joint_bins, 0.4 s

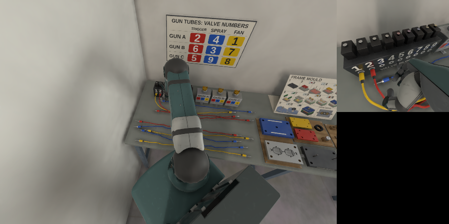R joints 30 69 85 1 74, 616 -279 70, 46 41 -79, 0 -89 -46, 13, tips 17 27 106, 17 66 108, 6 44 75. Torso joints 832. Base. Head -37 55. Camera -2 130 953, 46 -34 -82, -60 -80 0

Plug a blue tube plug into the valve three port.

133 133 134 95 42 33 128 128 128 128 128 128 128 128 128 128 128 128 128 128 128
